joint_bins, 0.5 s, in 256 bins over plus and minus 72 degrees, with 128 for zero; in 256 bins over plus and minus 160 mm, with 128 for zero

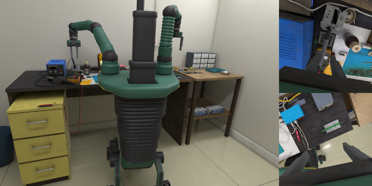R joints 13 -5 -17 100 -1 84 -29, 340 -362 1036, 0 0 -100, 0 -100 0, 110. L joints 20 46 -31 53 11 98 -38, 440 504 931, -29 -3 -96, 13 -99 -1, 32. Torso joints 484. Base. Camera -1208 195 1162, 93 -16 -32, -15 -99 4

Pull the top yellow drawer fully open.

128 128 128 128 128 128 128 255 112 95 116 175 135 98 149 75 128 128 128 128
